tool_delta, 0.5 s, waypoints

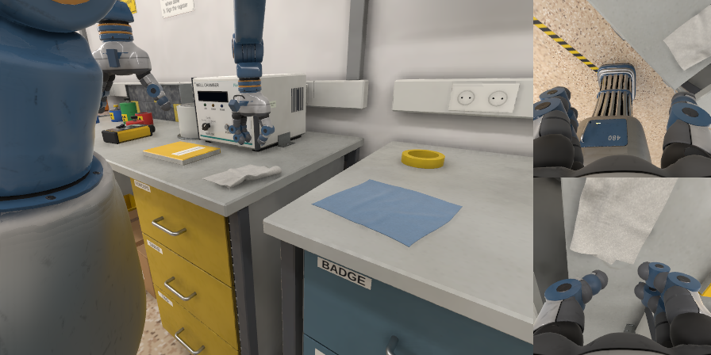R -44 165 766, 0 100 0, -86 0 51, 34, tips 0 -29 116, 15 27 117, -15 27 117. L -288 53 615, 0 100 0, 100 0 9, 115, tips 0 72 116, 15 -71 117, -15 -71 117. Camera 1135, -1 35 94, 100 4 0

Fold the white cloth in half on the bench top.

R494501550495499493501t500500500i500500500m500500500 L500500500
